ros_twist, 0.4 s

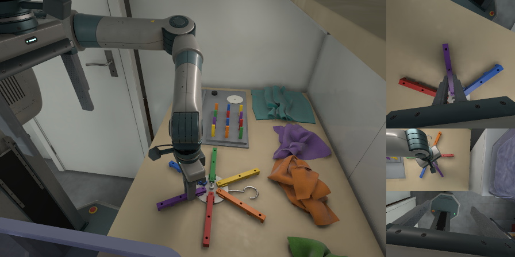R 411 -54 358, 0 0 -100, 0 -100 0, 128. L 602 93 22, 0 0 -100, -65 76 0, 15. Base. Camera 753 -278 592, -27 74 -62, 95 32 -3

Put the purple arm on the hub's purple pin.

right_twist: {linear: {x: 0.000, y: 0.000, z: 0.000}, angular: {x: 0.00, y: 0.00, z: 0.00}}
right_gripper: {position: 0.128}
left_twist: {linear: {x: 0.000, y: 0.000, z: 0.000}, angular: {x: 0.00, y: 0.00, z: 0.00}}
left_gripper: {position: 0.028}
cmd_vel: {linear: {x: 0.000, y: 0.000}, angular: {z: 0.000}}
